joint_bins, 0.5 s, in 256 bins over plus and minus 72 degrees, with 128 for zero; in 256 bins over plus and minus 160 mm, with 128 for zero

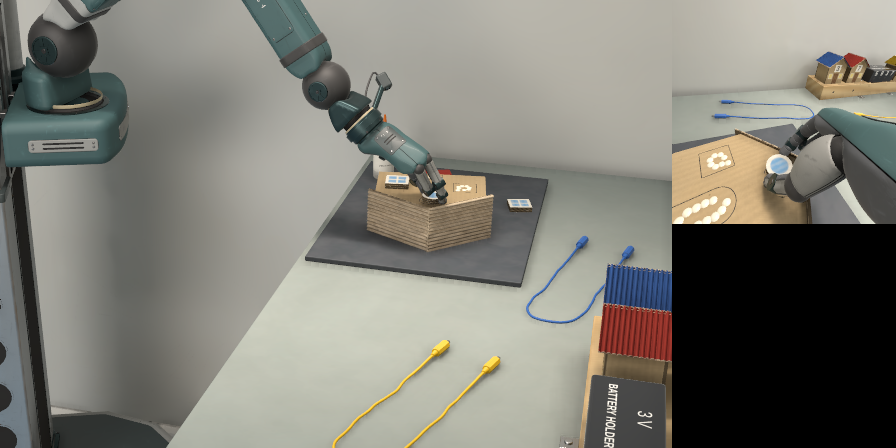R joints 28 38 106 -12 47, 642 -275 96, 49 24 -84, 43 -90 0, 14, tips 16 30 124, 15 75 125, 6 44 68. Torso joints 648. Base. Camera 265 -1900 762, 13 91 -40, 99 -13 1

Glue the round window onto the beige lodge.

128 129 127 127 128 52 128 122 129 127 134 129 128 128 128 128 128 128 128
